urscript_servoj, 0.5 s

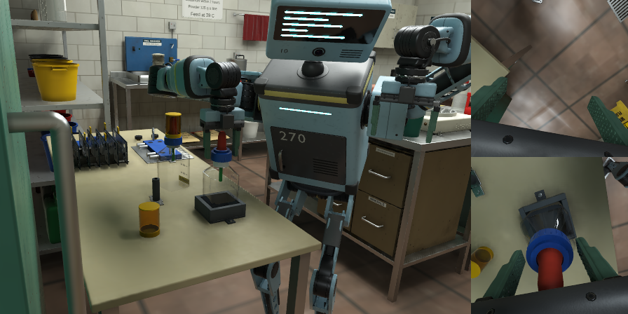R joints 131 35 -86 106 -77 98 -157, 472 -138 180, -1 0 -100, -76 64 1, 70. L joints 14 130 37 117 131 -86 44, 393 300 281, 0 0 -100, 0 100 0, 110. Torso joints 369. Base. Camera 1355 336 472, -86 -42 -29, -45 89 4
servoj([2.2922, 0.6138, -1.4952, 1.8579, -1.3480, 1.7036, -2.7465]) # right
rq_move(92) # right
servoj([0.2428, 2.2610, 0.6530, 2.0383, 2.2829, -1.5032, 0.7676]) # left
rq_move(0) # left
set_torso([0.369])
set_base([0.000, 0.000, 0.0000])

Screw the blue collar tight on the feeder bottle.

servoj([2.2922, 0.6132, -1.4953, 1.8575, -1.3481, 1.7036, -2.7486]) # right
rq_move(141) # right
set_base([0.000, 0.000, -0.0005])
